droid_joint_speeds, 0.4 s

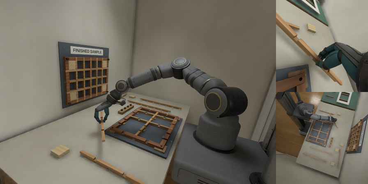R joints 47 67 59 87 -43 29 -31, 585 21 875, 0 -1 -100, 73 69 -1, 7, tips 13 28 104, 20 48 105, 6 47 105. Torso joints 582. Base. Camera 154 546 1236, 39 -88 -27, -90 -43 9

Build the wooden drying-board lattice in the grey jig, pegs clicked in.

[0.60, 0.18, 0.30, 0.28, 0.08, 0.55, -0.95, 1.00, 0.000, 0.000, 0.000, 0.000, 0.000, 0.000, 0.000, 0.000, 0.000, 0.000, 0.000, 0.000, 0.000]
